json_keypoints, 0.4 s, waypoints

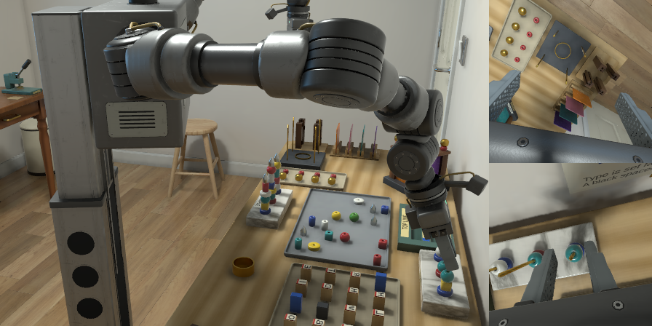R 616 -382 101, 38 -14 -91, -34 -94 0, 33. L 448 379 333, 0 0 -100, 0 100 0, 110. Camera 200 -1146 592, 6 93 -36, 100 -6 0
{"right": {"points": [570.3, -364.9, 210.9, 625.3, -356.8, 101.3, 607.5, -406.3, 101.3]}, "left": {"points": [447.9, 379.4, 453.4, 447.9, 444.4, 333.4, 447.8, 314.4, 333.3]}}

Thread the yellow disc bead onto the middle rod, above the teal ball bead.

{"right": {"points": [511.6, -306.1, 223.1, 566.8, -295.6, 113.4, 547.9, -349.0, 113.4]}, "left": {"points": [447.0, 379.9, 453.7, 447.1, 444.9, 333.7, 447.0, 314.9, 333.7]}}
